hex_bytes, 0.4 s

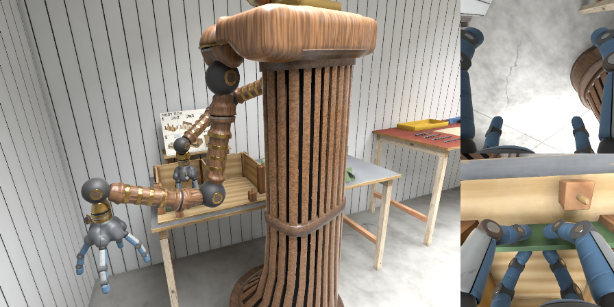R -266 604 1231, 0 100 1, -86 -1 50, 33, tips 0 -26 179, 26 0 179, 0 27 179, -27 0 179. L -449 605 737, 0 100 0, -20 0 98, 195, tips 0 110 179, 110 0 179, 0 -110 179, -110 0 179. Base. Camera 683, -2 30 96, 100 7 0

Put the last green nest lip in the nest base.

7DF80D5FE800800800D50800800800800800800800800800800800800800800800800800800000800800800800800800800800800800800800800800800
